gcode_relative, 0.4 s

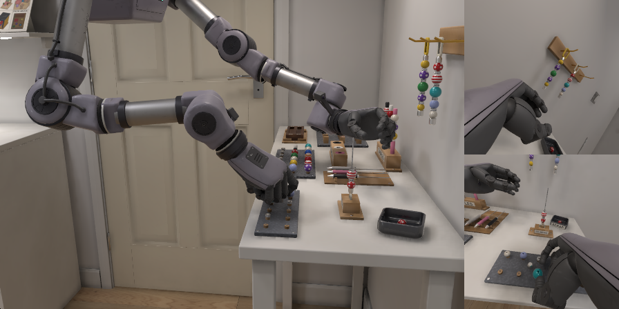R 412 -299 28, 5 44 -90, 97 -24 -7, 11, tips 15 28 109, 23 65 110, 5 44 74, -11 40 66, -27 38 59. L 620 -185 142, 0 -98 -19, -95 6 -29, 21, tips 15 -29 125, 22 -65 126, 5 -65 125, -12 -65 122, -32 -65 109. Base. Camera 481 -1140 338, -17 95 -25, 99 17 -2

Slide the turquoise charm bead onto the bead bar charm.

T1 G91 G1 X-0.3 Y4.3 Z-7.7
T2 G91 G1 X0.0 Y0.0 Z0.0 A0.0 B0.0 C0.0 S20.4
